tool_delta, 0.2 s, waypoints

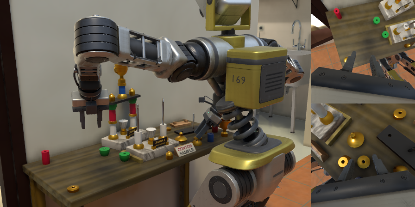R 188 503 1471, -60 80 -1, -1 0 100, 52. L -214 326 1064, -10 90 41, 97 0 23, 40. Base. Camera 532, 0 24 97, 100 1 0

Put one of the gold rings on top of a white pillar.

R495500507 L500500500 B500500500
